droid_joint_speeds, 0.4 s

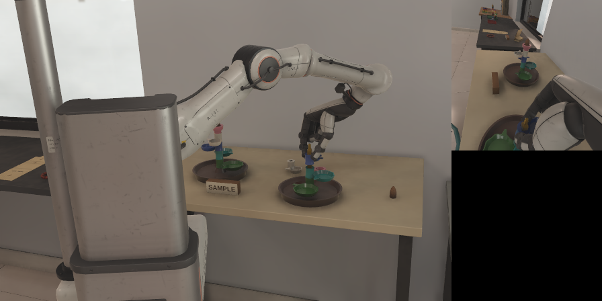R joints 59 52 56 -4 119 -131, 470 -427 142, -22 32 -92, 81 58 1, 8, tips 22 47 176, 22 87 178, 10 64 89, -14 61 80, -31 59 72. Torso joints 488. Camera -998 -198 668, 95 2 -32, 0 -100 -6

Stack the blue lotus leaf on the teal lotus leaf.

[0.00, 0.03, 0.02, 0.03, -0.06, 0.00, 1.00, 0.000, 0.000, 0.000, 0.000, 0.000, 0.000, 0.000, 0.000, 0.000, 0.000, 0.000, 0.000, 0.000, 0.000, 0.000, 0.000]
